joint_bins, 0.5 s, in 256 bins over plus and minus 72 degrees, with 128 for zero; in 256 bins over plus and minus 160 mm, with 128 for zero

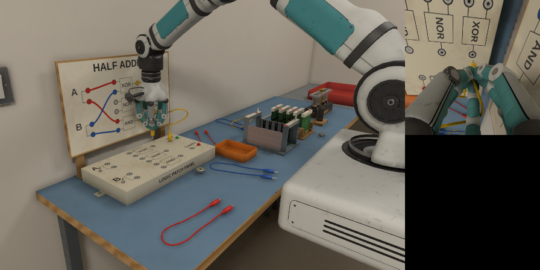R joints 5 47 74 -2 56 44, 726 -67 118, 5 -3 -100, 66 -75 6, 6, tips 0 -5 147, 8 1 144, 7 12 149, -7 12 150, -8 1 145. Torso joints 714. Base. Camera 24 591 440, 56 -75 -35, -80 -61 1

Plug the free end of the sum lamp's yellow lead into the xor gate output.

128 128 128 128 128 128 0 128 128 128 128 128 128 128 128 128 128 128 128 128 128 128 128 128 128 128
